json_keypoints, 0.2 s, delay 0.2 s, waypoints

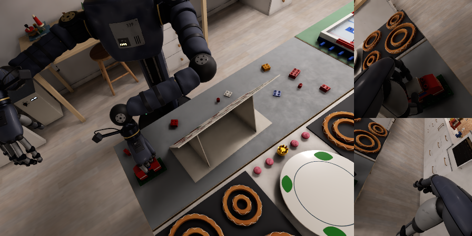R 609 -227 334, 0 0 -100, 97 25 0, 96, tips 15 -12 123, 21 106 124, 4 106 125, -13 107 122, -28 104 102. L 616 25 96, -1 -10 -100, -88 -48 5, 16, tips 17 -25 106, 17 -67 107, 6 -45 65, -10 -42 58, -22 -41 52. Base. Camera 893 267 796, -55 -12 -83, 4 98 -17
{"right": {"points": [609.5, -226.3, 454.5, 553.2, -241.3, 334.6, 665.4, -211.9, 334.4], "thumb": [15.0, -12.0, 123.1], "index": [21.1, 105.6, 124.2], "middle": [4.0, 106.3, 125.3], "ring": [-12.5, 106.7, 121.6], "little": [-28.2, 104.4, 102.2]}, "left": {"points": [617.2, 37.3, 215.8, 600.4, 16.8, 97.3, 632.2, 34.1, 95.4], "thumb": [16.9, -25.0, 106.4], "index": [17.2, -67.4, 107.5], "middle": [6.3, -44.9, 64.8], "ring": [-10.4, -41.7, 57.6], "little": [-21.6, -40.8, 52.2]}, "base": [0.0, 0.0, 0.000]}

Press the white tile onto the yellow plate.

{"right": {"points": [610.1, -226.2, 454.4, 553.8, -241.2, 334.5, 666.0, -211.8, 334.2]}, "left": {"points": [616.1, 36.5, 218.5, 594.8, 14.4, 100.2, 635.4, 36.6, 97.8], "thumb": [15.9, -17.4, 106.5], "index": [16.3, -76.5, 107.5], "middle": [6.3, -43.9, 66.8], "ring": [-10.4, -41.7, 59.6], "little": [-21.6, -40.8, 54.2]}, "base": [0.2, 0.0, 0.000]}
